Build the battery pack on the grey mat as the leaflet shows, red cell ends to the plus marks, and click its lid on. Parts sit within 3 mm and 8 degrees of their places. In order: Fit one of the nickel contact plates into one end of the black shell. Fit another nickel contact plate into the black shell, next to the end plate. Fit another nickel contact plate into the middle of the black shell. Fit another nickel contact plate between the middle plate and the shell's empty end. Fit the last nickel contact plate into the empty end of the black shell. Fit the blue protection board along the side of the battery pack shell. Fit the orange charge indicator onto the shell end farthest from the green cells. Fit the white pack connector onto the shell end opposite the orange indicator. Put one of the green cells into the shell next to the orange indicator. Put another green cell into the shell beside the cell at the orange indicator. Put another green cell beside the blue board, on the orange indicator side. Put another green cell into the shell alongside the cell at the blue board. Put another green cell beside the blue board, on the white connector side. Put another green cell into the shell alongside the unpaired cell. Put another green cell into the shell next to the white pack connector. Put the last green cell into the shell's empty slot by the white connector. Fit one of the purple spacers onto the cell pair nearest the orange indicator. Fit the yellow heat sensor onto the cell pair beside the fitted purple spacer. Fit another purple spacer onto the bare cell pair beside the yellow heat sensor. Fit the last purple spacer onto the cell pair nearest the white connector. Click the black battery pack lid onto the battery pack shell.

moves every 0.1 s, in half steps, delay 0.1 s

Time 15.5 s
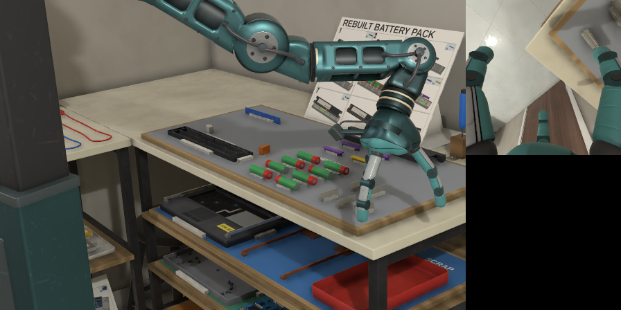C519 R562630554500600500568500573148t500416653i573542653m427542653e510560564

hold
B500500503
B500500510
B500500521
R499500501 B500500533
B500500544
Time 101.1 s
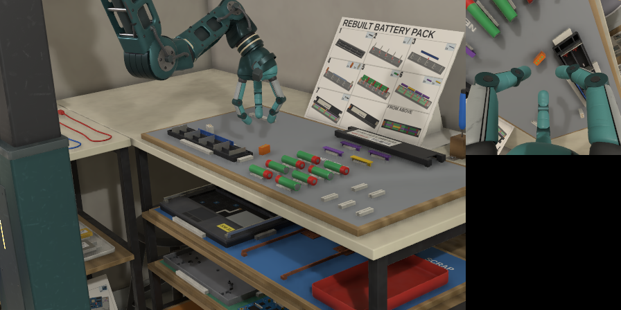C519 R512627675499600501420499560042t500470652i525515653m475515653e457576635

R511538490498516499500
R502522497
hold
R500500500
hold
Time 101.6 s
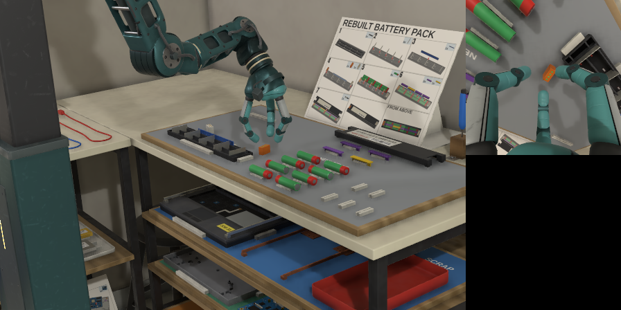C519 R514634673500600500427500568042t500470652i525515653m475515653e458575635

hold
R500508500
R500516500
R500520500
R500522500
R500520500
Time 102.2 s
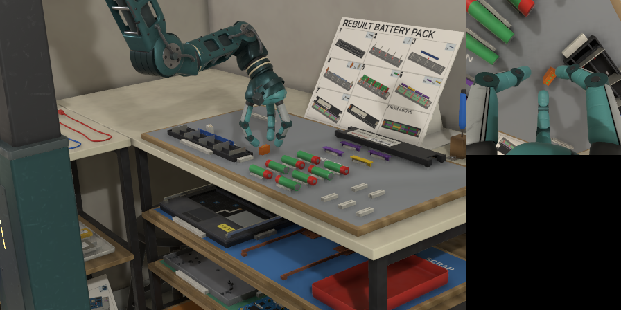C519 R514638673500600500427500568042t500470652i525515653m475515653e458575635

R500518500
R500512500
R500508500
R500504500
hold
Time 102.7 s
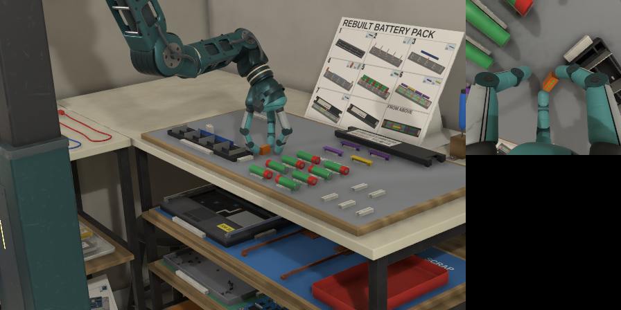C519 R514641673500600500427500568042t500470652i525515653m475515653e458575636

hold
Ri497499501m503499501
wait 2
Ri497499501m503499501
hold
Ri497499500m503499500
Ri497499500m503499500
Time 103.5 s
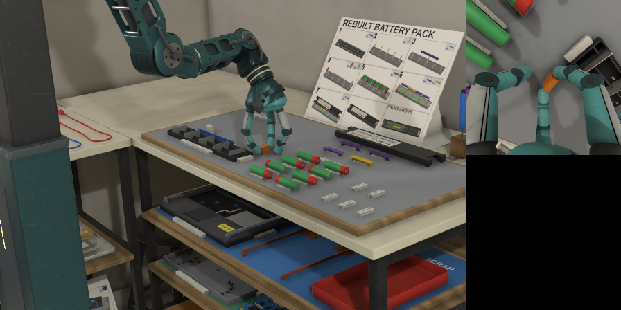C519 R514641673500600500427500568037t500470652i522513654m478513654e458575636

hold
hold
Ri497499500m503499500
hold
hold
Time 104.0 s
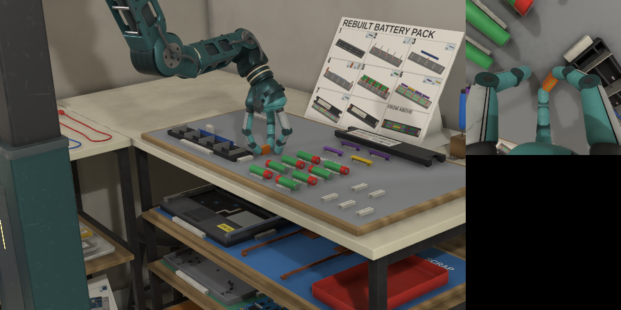C519 R514641673500600500427500568036t500470652i521512655m479512655e458575636

R500482500
R501464503500502500500
R497460517499512502500
R493470535497522505500
R487482557493534508500
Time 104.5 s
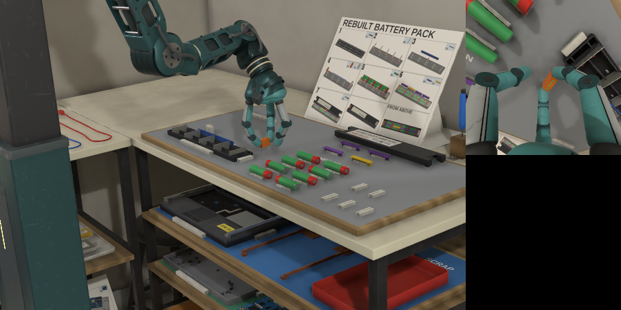C519 R513635675499600500430500572035t500470652i521512655m479512655e460574639

R483492571491542507500
R477496577493548503500
R472496574496550500500
R464496572499558497500
R456496569504566493500
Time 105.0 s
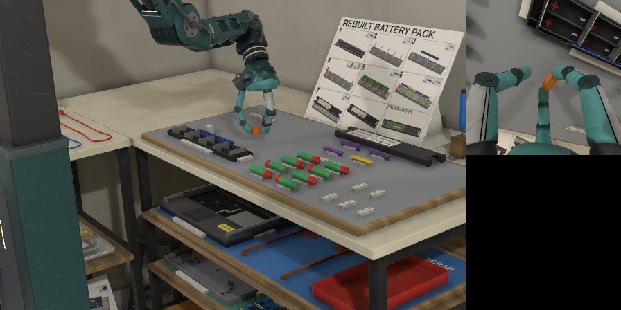C519 R507633693495600496464502593035t500470652i521512655m479512655e469558661

R451498562508574491500
R451500555508578491500
R448500548508582491500
R446498543506584490500
R445500537503584490500
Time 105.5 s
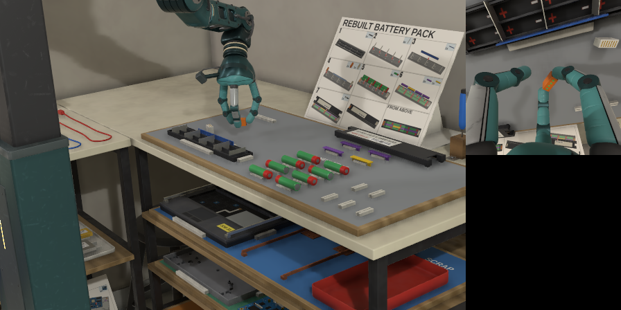C519 R495632708504600502530497595035t500470652i521512655m479512655e468548671

R445500537501586491500
R446500535499586490500
R446500535498586487500
R445502533498586487500
R444502532498588487500
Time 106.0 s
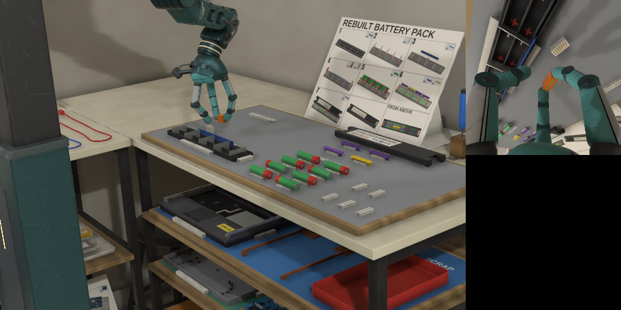C519 R481632717514599494587490548035t500470652i521512655m479512655e463548673

R445502533498588487500
R444502532497588486500
R445500533498588487500
R446502531502590489500
R448502529505588491500
